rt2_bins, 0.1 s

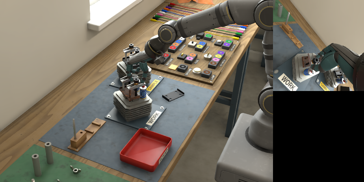R 518 24 157, -1 0 -100, 100 10 -1, 15, tips 13 20 105, 13 59 106, 5 36 62. Base. Camera 9 1082 887, 36 -75 -55, -90 -44 2

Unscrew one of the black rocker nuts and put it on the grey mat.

0 128 128 128 127 128 101 208 128 128 128 128 128 128 128 128 128 128 128 128
